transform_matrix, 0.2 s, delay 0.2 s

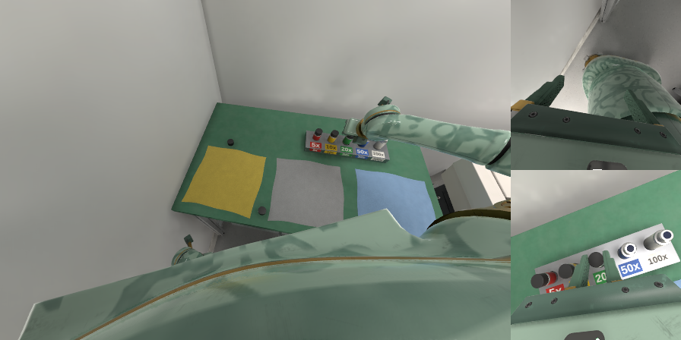R 457 -475 853, 48 -31 -82, -54 -84 1, 26. L 178 182 560, 0 1 -100, 0 -100 -1, 110. Base. Camera 130 -16 1352, 46 -12 -88, -24 -97 0
right matrix: 0.694 -0.535 0.481 0.457 -0.434 -0.845 -0.313 -0.475 0.574 0.008 -0.819 0.853; gripper: 0.026
left matrix: 1.000 -0.001 -0.003 0.178 -0.001 -1.000 0.007 0.182 -0.003 -0.007 -1.000 0.560; gripper: 0.110
base: 0.000 0.000 0.000

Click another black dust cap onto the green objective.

right matrix: 0.694 -0.535 0.481 0.457 -0.434 -0.845 -0.313 -0.475 0.574 0.008 -0.819 0.855; gripper: 0.046
left matrix: 1.000 -0.001 -0.003 0.178 -0.001 -1.000 0.006 0.183 -0.003 -0.006 -1.000 0.559
